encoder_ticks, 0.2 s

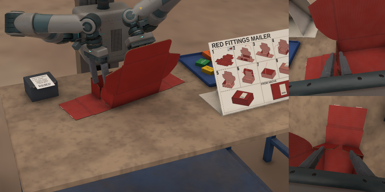R joints 121 37 -103 93 -67 87 -49, 631 -196 92, 10 10 -99, -97 -22 -12, 90. L joints 135 15 -114 121 84 -77 116, 588 54 92, 65 16 -75, 24 -97 0, 17. Torso joints 464. Base. Camera 2156 -630 917, -81 33 -49, 38 93 1
3425,2472,874,3111,1287,3037,1496,90,3588,2218,754,3420,3009,1168,3368,17,464,0,0,2048

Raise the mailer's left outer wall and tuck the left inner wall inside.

3412,2461,868,3091,1313,3065,1476,80,3616,2341,789,3427,3173,1155,3224,6,463,0,0,2048
